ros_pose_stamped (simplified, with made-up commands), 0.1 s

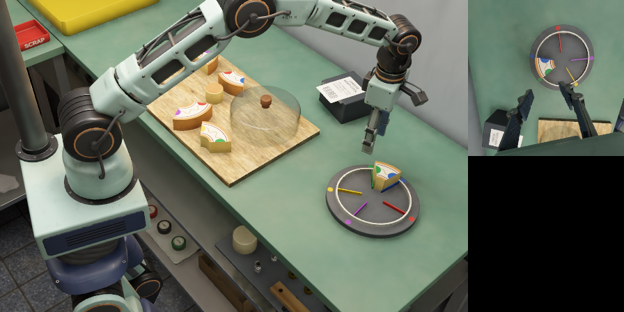R 664 -51 142, 1 0 -100, -82 -58 -1, 64. Base. Camera -21 -823 1054, 27 65 -71, 93 -37 1
pose: {position: {x: 0.6636, y: -0.0510, z: 0.1419}, orientation: {x: -0.888, y: 0.460, z: -0.006, w: 0.002}}
gripper: {position: 0.0643}
base: {forward: 0.0000, left: 0.0000, turn_left: 0.000}

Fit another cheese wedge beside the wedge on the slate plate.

pose: {position: {x: 0.6396, y: 0.0034, z: 0.1469}, orientation: {x: -0.884, y: 0.467, z: -0.006, w: 0.002}}
base: {forward: -0.0002, left: 0.0001, turn_left: 0.000}
